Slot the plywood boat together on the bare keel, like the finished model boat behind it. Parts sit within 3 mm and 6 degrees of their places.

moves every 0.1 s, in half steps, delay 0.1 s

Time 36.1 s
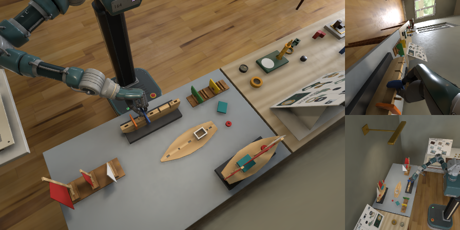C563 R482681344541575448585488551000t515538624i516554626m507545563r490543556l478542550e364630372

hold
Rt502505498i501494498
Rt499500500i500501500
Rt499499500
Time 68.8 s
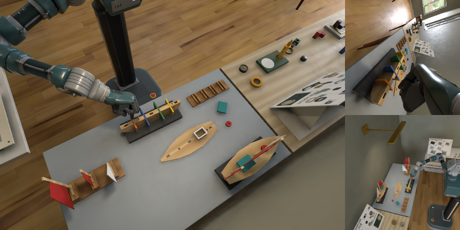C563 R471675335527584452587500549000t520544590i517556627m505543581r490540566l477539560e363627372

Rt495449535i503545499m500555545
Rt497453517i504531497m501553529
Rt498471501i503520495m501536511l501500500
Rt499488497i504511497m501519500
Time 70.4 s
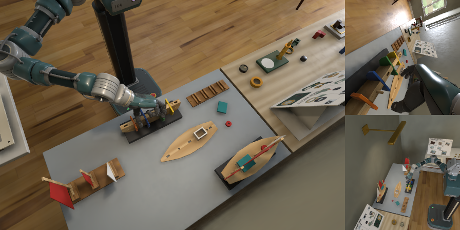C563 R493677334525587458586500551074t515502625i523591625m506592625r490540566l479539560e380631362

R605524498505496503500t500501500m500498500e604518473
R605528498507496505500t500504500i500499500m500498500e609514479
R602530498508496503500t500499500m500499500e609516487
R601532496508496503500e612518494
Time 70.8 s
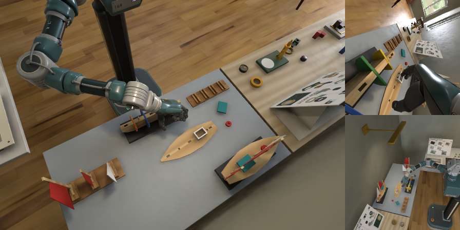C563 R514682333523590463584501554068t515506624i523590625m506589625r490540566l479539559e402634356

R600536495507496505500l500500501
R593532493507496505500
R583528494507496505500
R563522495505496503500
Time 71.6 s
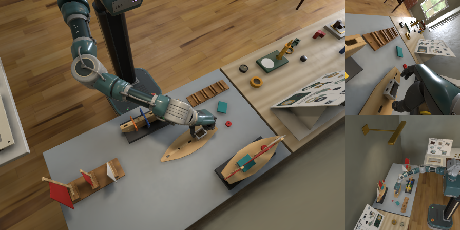C563 R542693330520594472582500557070t515504624i523589625m506589625r490540566l478539560e439640360

hold
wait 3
R497498503
hold
hold
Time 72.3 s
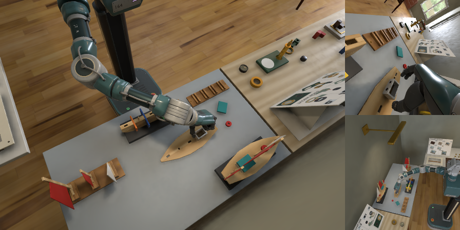C563 R541692330520594472582500557070t515504624i523589625m506589625r490540566l478539560e439640360

hold
R501512502
R501526502
R500532503
R500526503
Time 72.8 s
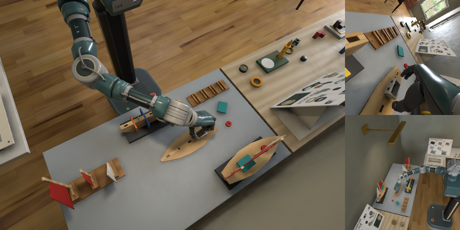C563 R541696330520594472582500557070t515504624i523589625m506589625r490540566l478539560e440642361

R500524503498500501500
R500522503
R500514503
hold
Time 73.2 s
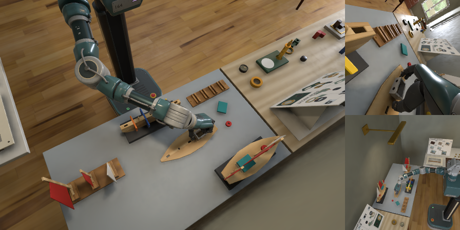C563 R541700330519594471582501557070t515504624i523589625m506589625r490540566l478539560e441643361

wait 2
Rt500504500i500496500m500495500
hold
Rt500504500i500496500m500495500
Rt500504500i500496500m500495500
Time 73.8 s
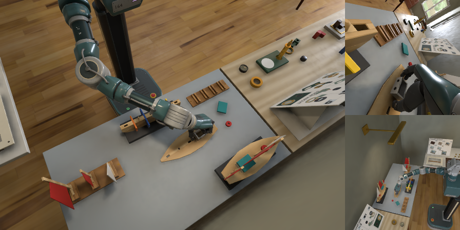C563 R541701330519594471582501557064t515507625i523586625m506586625r490540566l478539560e441644362

Rt500504500i500495500m500495500
Rt500504500m500495500
Rt500504500i500495500m500495500
Rt500504500i500495500m500495500
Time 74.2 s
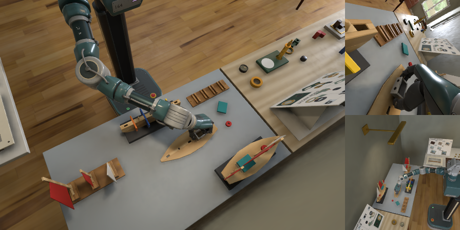C563 R541701330519594471582501557054t515511625i523581625m506580625r490540566l478539560e441644362

Rt500504500i500495500m500495500
Rt500504500i500495500m500495500
Rt500499500i500495500m500500499
Rt500504500i500498500m500498499l501500499
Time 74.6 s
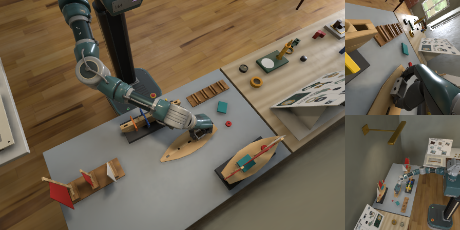C563 R541701330519594471582501557047t515513625i523575626m506576626r490540566l478539560e441644362

Rt501514498i500495499m500494498r500500498l501500498
Rt502524496i499492498m500490497r500500497l501500497
Rt502525495i499490498m500489497
R501494504t502525495i499488498m500487497r500500497l501500497
R501486504r500500497
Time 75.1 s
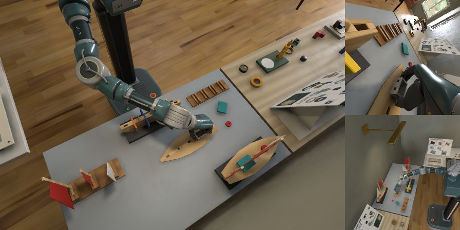C563 R541701330519594471582501557044t515515624i523575625m506575625r490540563l479539557e441644362

R500480503t501524495l501500498
R497470503r500500497l500500498e495482494
R494460505e491476489
R484442512500502500500r500501497l500500498
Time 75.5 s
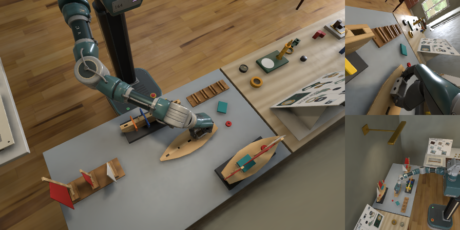C563 R541698330519594471582501557044t516515624i524575625m507575625r490540561l479539555e440642361

R470430521500504500500
R456416528500504500500
R444414536500504500500r499501498l500501499
R435418541500504500500e423458482
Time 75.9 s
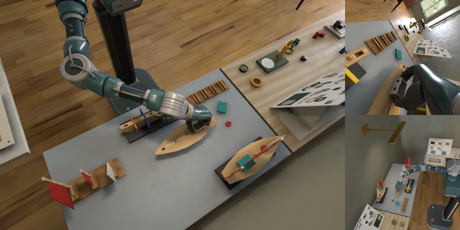C563 R536685333519594471583500556044t516515624i524575625m507575625r491541558l479539553e431636357

R429426547501504502500
R423440549501506502500r500501499l500501499
R416460550501506502500
R415480548500506500500
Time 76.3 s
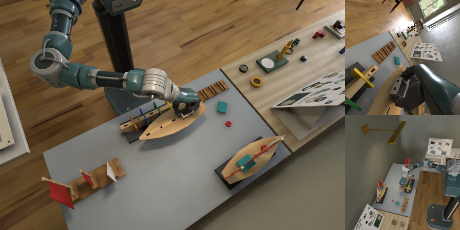C563 R521670342518594470585500553044t516515624i524575625m507575625r490541557l478540552e413628354

R419496544
R433508535500504503500
R450512525e451496511
R469516516501502502500e465500509
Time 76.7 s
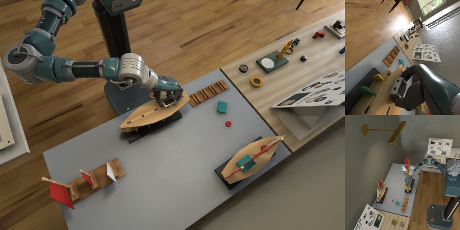C563 R503668351517594470587501549044t516515624i524575625m507575625r490542556l478541551e394627357

R487520509e481506506
R497520505e494508502
R503510503
hold
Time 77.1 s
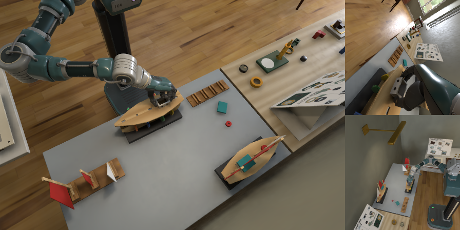C563 R501672352517594470587500549044t516515624i524575625m507575625r490542556l478541551e392628357

hold
hold
R503502503497500500500
R504508502496498498500
R503510503
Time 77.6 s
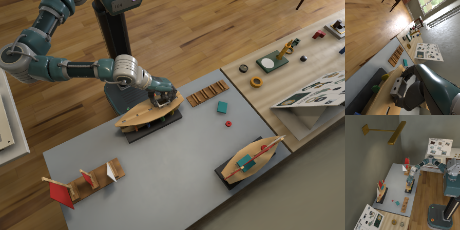C563 R501673352517594469587500549044t516515624i524575625m507575625r490542556l478541551e392628357

R501508502497500500500
R500506503
R500506503
R500504503
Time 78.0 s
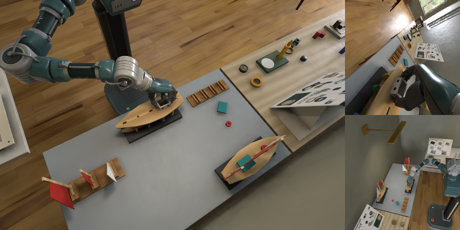C563 R501675352517593468587501550044t516515624i524575625m507575625r490542556l478541551e392629357

R501502502
R503502503
R504502505
R502502506
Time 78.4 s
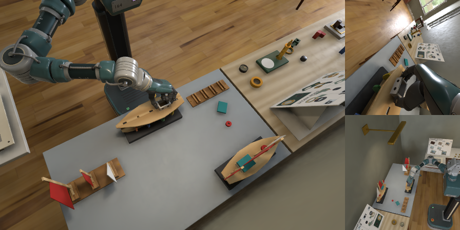C563 R501675352517593468587501550044t516515624i524575625m507575625r490542556l478541551e392629357

R500502506
hold
R501502502
hold
